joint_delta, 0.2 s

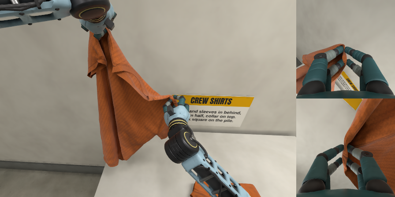R joints 34 16 -45 115 -31 -69 -73, 606 -78 1362, 100 -4 -3, 1 80 -59, 0, tips 19 -10 132, 19 5 132, -19 2 131, -19 -13 131. L joints 148 29 -115 91 67 -71 -145, 616 176 1640, 93 25 -26, 36 -59 72, 0, tips 18 4 130, 19 -11 131, -19 -8 130, -19 7 130. Torso joints 940. Base. Head 3 32. Camera 144 5 1663, 85 4 -53, 5 -100 0

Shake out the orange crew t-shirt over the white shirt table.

R557528529549623412356501t499533477i500456459m500459462r500543467 L500562514540515514533500t501472478i500543464m500541466r500460466 B500500500 E500501
